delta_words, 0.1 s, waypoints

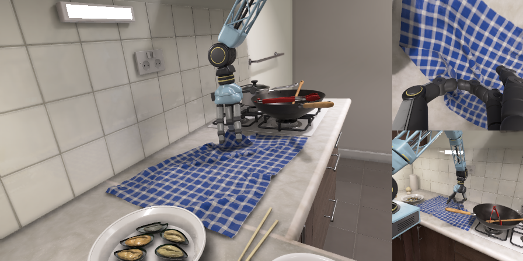R 107 305 892, 6 100 -7, -29 -4 -96, 0, tips 0 -12 158, 30 94 176, 0 7 160, -30 95 176. Camera 390, -4 31 95, 99 12 0

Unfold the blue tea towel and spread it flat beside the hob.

R left 14 up 34 away 45 tipaway 1 ccw 12 tipright 7t500508495i500500500m500486492r500500500
